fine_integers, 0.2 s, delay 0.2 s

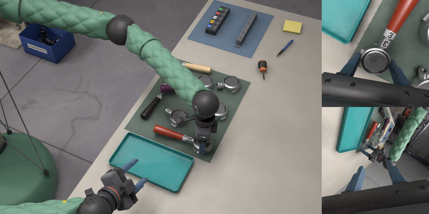R 982 -20 194, 0 94 -34, -67 25 70, 54. L 1039 280 26, 0 -1 -100, -43 90 -1, 69. Camera 1434 -529 1291, -37 53 -77, 84 54 -3
98186,-2037,19373,-8166,21279,14994,5405,103927,27979,2583,6928,-30616,126,6904

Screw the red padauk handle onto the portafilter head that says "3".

98182,-2062,19386,-8159,21284,14998,5405,103859,27952,2593,6915,-30594,131,9347
